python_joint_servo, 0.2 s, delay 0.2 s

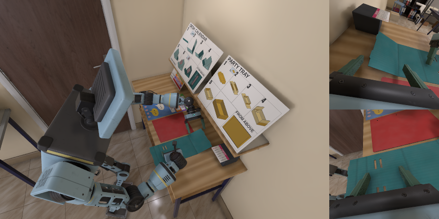R joints 66 -4 -44 72 66 -86 112, 451 131 18, -31 64 -70, 90 43 0, 80. L joints 70 40 -32 61 -78 69 -71, 638 303 51, 33 -76 -56, -90 -42 5, 110. Torso joints 395. Base. Camera 473 -458 1106, -6 66 -75, 100 9 0
right.servo_j([1.153, -0.076, -0.761, 1.255, 1.150, -1.507, 1.959])
right.gripper.move(0.080)
left.servo_j([1.224, 0.695, -0.566, 1.058, -1.353, 1.202, -1.247])
left.gripper.move(0.110)
torso.move(0.395)
base.move(0.000, 0.000, 0.000)

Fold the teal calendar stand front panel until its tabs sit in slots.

right.servo_j([1.143, -0.078, -0.776, 1.237, 1.120, -1.483, 1.955])
left.servo_j([1.212, 0.667, -0.560, 0.954, -1.259, 1.308, -1.194])
